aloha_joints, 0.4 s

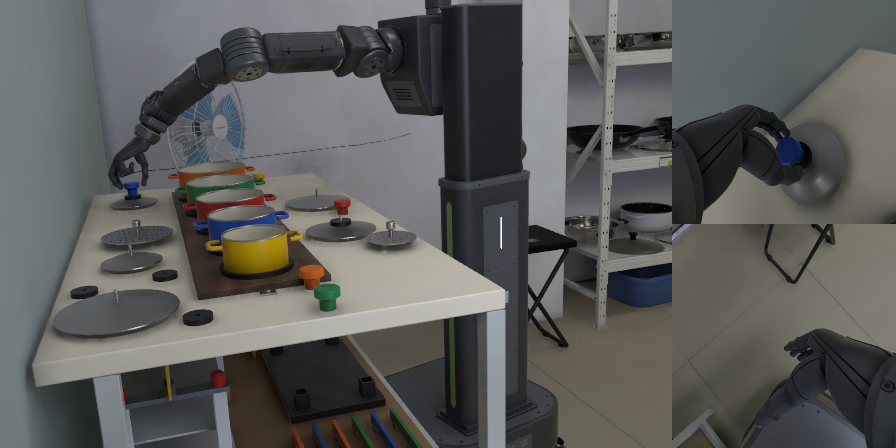R joints 7 22 -58 24 132 -12 26, 276 -276 442, 27 72 -64, 10 -68 -73, 81, tips 13 -10 103, 18 89 104, 3 90 105, -11 90 102, -24 88 86. L joints 43 95 -69 76 63 -49 74, 355 731 907, -1 -1 -100, -28 -96 2, 42, tips 13 -12 104, 20 -67 105, 6 -67 105, -8 -34 53, -17 -32 48. Torso joints 729. Base. Camera -1333 1123 1177, 84 -48 -24, -51 -86 -6
[0.754, 1.665, -1.202, 1.320, 1.094, -0.864, 1.285, 0.52, 0.013, -0.012, 0.104, 0.020, -0.067, 0.105, 0.006, -0.067, 0.105, -0.008, -0.034, 0.053, -0.017, -0.032, 0.048, 0.123, 0.390, -1.005, 0.425, 2.304, -0.207, 0.460, 1.00, 0.013, -0.010, 0.103, 0.018, 0.089, 0.104, 0.003, 0.090, 0.105, -0.011, 0.090, 0.102, -0.024, 0.088, 0.086, 0.729, 0.000, 0.000, 0.000]

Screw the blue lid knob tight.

[0.824, 1.474, -1.087, 1.156, 0.953, -1.365, 1.730, 0.36, 0.013, -0.019, 0.105, 0.020, -0.060, 0.105, 0.005, -0.059, 0.105, -0.008, -0.034, 0.056, -0.017, -0.033, 0.050, 0.122, 0.390, -1.002, 0.426, 2.305, -0.208, 0.457, 1.00, 0.013, -0.010, 0.103, 0.018, 0.089, 0.104, 0.003, 0.090, 0.105, -0.011, 0.090, 0.102, -0.024, 0.088, 0.086, 0.729, 0.000, 0.000, 0.000]
